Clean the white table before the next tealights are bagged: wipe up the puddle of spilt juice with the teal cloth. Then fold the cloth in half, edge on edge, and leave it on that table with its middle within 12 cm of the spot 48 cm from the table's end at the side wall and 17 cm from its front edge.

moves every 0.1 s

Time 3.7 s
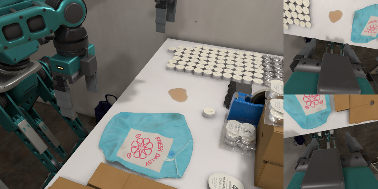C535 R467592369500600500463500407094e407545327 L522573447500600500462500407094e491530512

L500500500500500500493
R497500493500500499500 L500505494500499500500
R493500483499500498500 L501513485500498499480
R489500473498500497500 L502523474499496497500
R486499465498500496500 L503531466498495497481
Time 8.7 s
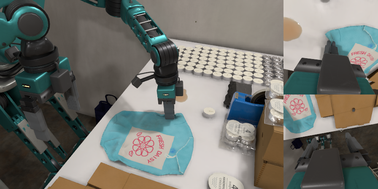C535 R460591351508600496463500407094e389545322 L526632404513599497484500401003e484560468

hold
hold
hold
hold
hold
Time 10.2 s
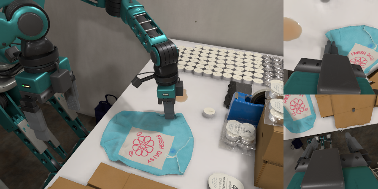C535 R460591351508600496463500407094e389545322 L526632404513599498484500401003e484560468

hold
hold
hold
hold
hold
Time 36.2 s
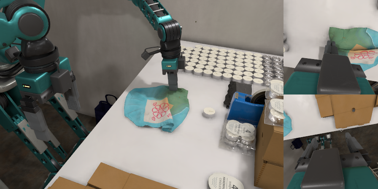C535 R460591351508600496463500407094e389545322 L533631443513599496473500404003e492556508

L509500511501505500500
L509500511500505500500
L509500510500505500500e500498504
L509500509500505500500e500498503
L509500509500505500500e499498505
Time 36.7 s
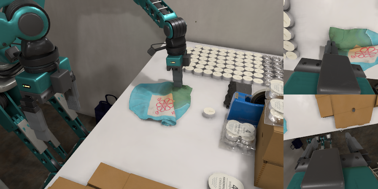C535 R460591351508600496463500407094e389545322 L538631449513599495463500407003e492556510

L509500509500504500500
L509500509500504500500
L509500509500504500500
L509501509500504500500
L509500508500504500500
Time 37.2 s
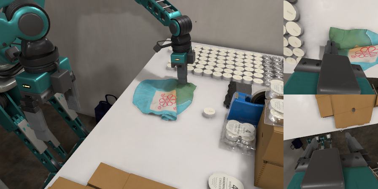C535 R460591351508600496463500407094e389545322 L543631454512599494456500410003e491556512

L509500509500504500500
L509500509500504500500
L509501508500503500500
L509501508500503499500
L509501508500503499500
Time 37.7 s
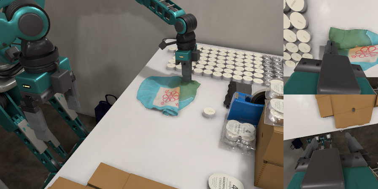C535 R460591351508600496463500407094e389545322 L547631458512599493450500413003e491557513

L508501508500503500500
L504501505
hold
hold
hold
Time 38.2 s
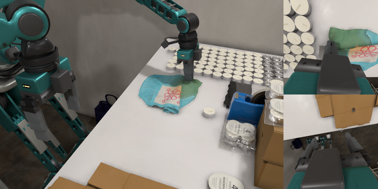C535 R460591351508600496463500407094e389545322 L549632460512599492448500415003e491557513

L501500500500500500525
hold
L500500500
hold
hold
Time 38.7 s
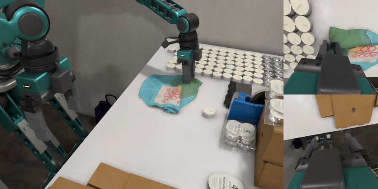C535 R460591351508600496463500407094e389545322 L550632460512599492448500415028e491557513

hold
L500495500
L500485500
L500475496500500499500
L499467490499501498500e503482501
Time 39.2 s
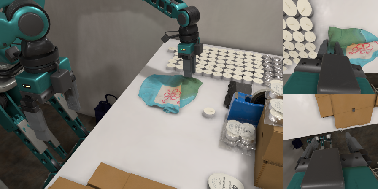C535 R460591351508600496463500407094e389545322 L550624459513599492448500415028e491554514

L497471478497501496500
L495484465496501493500
L495495456495502491500
L495498453494502491500
L494501455494502492500
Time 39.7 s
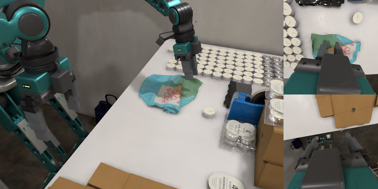C535 R460591351508600496463500407094e389545322 L547617438526595483445500416028e492551509

L495505460494502492500e501503483
L497510472496501494500
L499514488
L500513498
L500507500
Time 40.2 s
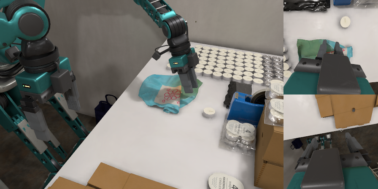C535 R460591351508600496463500407094e389545322 L546623428532592478444500417028e492554502

hold
hold
hold
hold
L500507501
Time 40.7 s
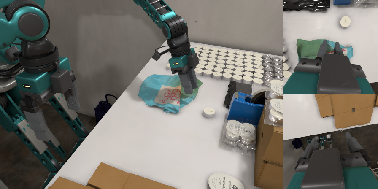C535 R460591351508600496462500407094e389545322 L546623428532592478444500417028e492554502

L500515501
L500519501
L500517501
L503512501500498500500
L507506501500495500500
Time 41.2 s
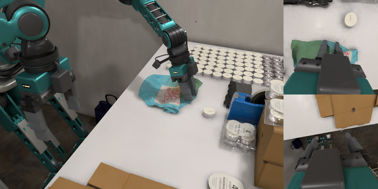C535 R460591351508600496462500407094e389545322 L547631429533592479446500416028e492559501

L509503500500493500500
L510503500500493500500
L511503501500493500500
L511503502500493500500
L510503502501492500500
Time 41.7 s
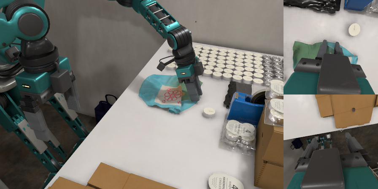C535 R460591351508600496463500407094e389545322 L552631429535592483458499409028e491560496

L510503502501492499500
L511503503501493499500
L511503503500493500500
L510503503500493500500
L509503503501493500500
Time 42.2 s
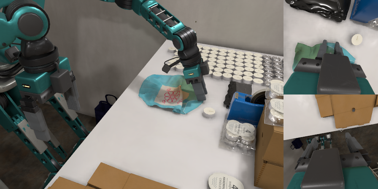C535 R460591351508600496463500407094e389545322 L557631430537592488470499405028e491560491

L506503502
hold
hold
L500503501
L500501501
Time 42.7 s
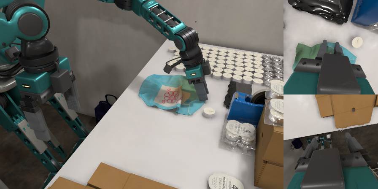C535 R460591351508600496463500407094e389545322 L558631430537592489472500404028e490561489

L501492501
L499480501e504485506
L493468503500500501500
L484465506501500502500
L471477511502500505500
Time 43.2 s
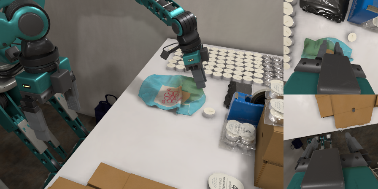C535 R460591351508600496463500407094e389546322 L553618432535593490472500404028e492553496

L458492515502500507500
L452499517502500508500e500492531
L451501518502501508500e499492528
L451502518502501509500
L451503518503500509500
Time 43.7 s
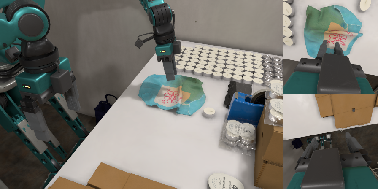C535 R460591351508600496463500407094e389546322 L527617442521597493471500404028e492549512

L454507516503500508500
L460514514502501507500
L475525509501501505500
L491532503e499512499
L498529500e500509496
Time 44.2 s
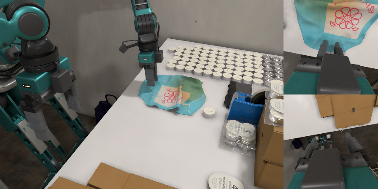C535 R460591351508600496463500407094e389545322 L513629447513599496470500405028e490553518

L499520501500501500500
L497510504500503500500
L495503506500506500500
L494502508500507500500
L493502509500507500500
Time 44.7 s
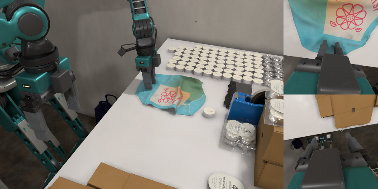C535 R460591351508600496463500407094e389546322 L511632449513599494462500407028e490554520

L494502509500508500500
L494502508501508501500
L494502507501507501500
L495502507500506500500
L497502505500504500500
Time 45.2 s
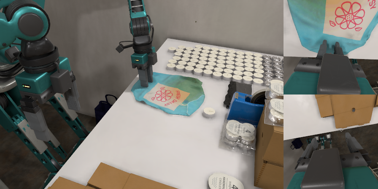C535 R460591351508600496462500407094e389546322 L508632453512599493451500413028e488554525

hold
L499502501
hold
hold
hold
